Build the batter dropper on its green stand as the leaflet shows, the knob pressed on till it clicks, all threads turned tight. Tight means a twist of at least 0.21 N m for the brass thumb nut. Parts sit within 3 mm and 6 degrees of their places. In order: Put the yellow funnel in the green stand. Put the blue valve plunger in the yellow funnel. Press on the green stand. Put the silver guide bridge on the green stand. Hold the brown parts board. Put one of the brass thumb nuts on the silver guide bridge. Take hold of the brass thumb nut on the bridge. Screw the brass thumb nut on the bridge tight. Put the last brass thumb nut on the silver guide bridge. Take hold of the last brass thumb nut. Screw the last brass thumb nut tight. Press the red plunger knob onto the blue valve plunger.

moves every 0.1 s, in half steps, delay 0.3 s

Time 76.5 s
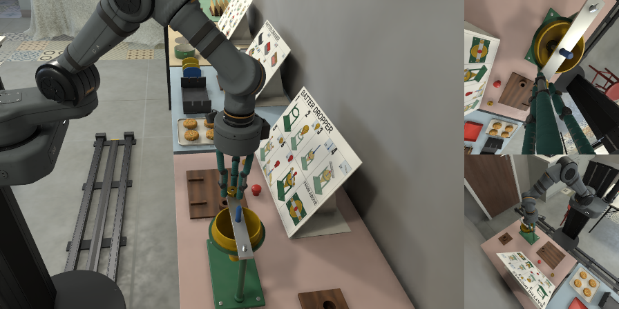C537 R506649407499600501483500401028e459543421

R502500500498608500500
R502500500498608500500
R502500500498608500500
R502500500498606500500
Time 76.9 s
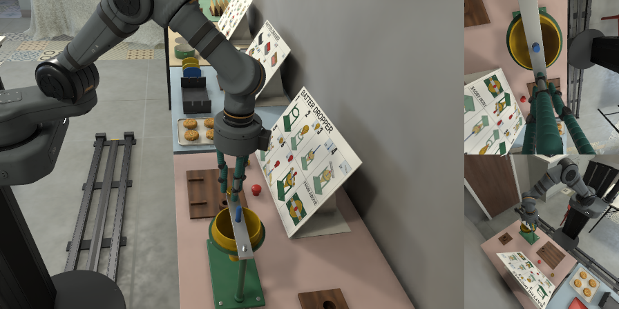C537 R506649407499600500420499440027e458544422

R502500500498608500500
R502500500498606502500
R502498500498586502500
R502498500498564502500
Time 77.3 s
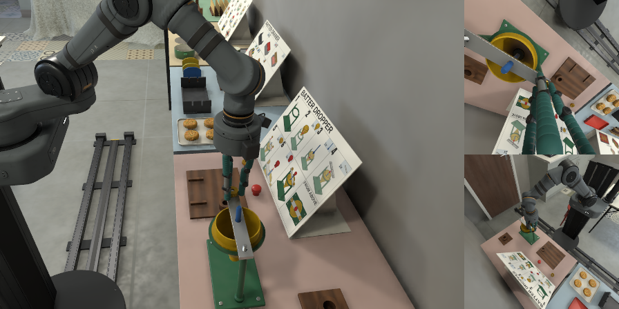C537 R506649407499600501401499515027e457546423

R502498500498546500500
R502498500498534500500
R502498500498524500500
R502498500500516500500
